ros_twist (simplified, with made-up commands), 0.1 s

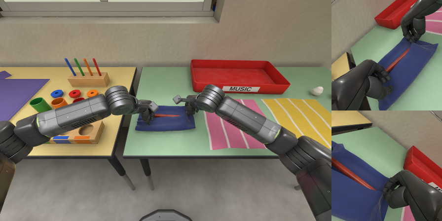R 568 -107 25, 1 8 -100, 100 4 1, 0, tips 14 45 121, 21 54 124, 4 56 124, -12 53 122, -27 55 110. L 520 72 35, -8 -12 -99, -95 30 4, 13, tips 15 -33 125, 21 -61 126, 4 -61 125, -12 -61 122, -28 -63 109. Base. Head 0 40. Camera 142 0 512, 68 0 -74, 0 -100 0

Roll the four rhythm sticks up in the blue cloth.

right_twist: {linear: {x: 0.000, y: 0.000, z: 0.000}, angular: {x: 0.00, y: 0.00, z: 0.00}}
right_gripper: {position: 0.000}
right_thumb: {thumb_x: 0.000, thumb_y: 0.000, thumb_z: 0.000}
right_index: {index_x: 0.000, index_y: 0.000, index_z: 0.000}
right_middle: {middle_x: 0.000, middle_y: 0.000, middle_z: 0.000}
right_ring: {ring_x: 0.000, ring_y: 0.000, ring_z: 0.000}
right_little: {little_x: 0.000, little_y: 0.000, little_z: 0.000}
left_twist: {linear: {x: 0.000, y: 0.000, z: 0.000}, angular: {x: 0.00, y: 0.00, z: 0.00}}
left_gripper: {position: 0.013}
left_thumb: {thumb_x: 0.000, thumb_y: 0.000, thumb_z: 0.000}
left_index: {index_x: 0.000, index_y: 0.000, index_z: 0.000}
left_middle: {middle_x: 0.000, middle_y: 0.000, middle_z: 0.000}
left_ring: {ring_x: 0.000, ring_y: 0.000, ring_z: 0.000}
left_little: {little_x: 0.000, little_y: 0.000, little_z: 0.000}
cmd_vel: {linear: {x: 0.000, y: 0.000}, angular: {z: 0.00}}
head: {pan: 0.00, tilt: 0.00}
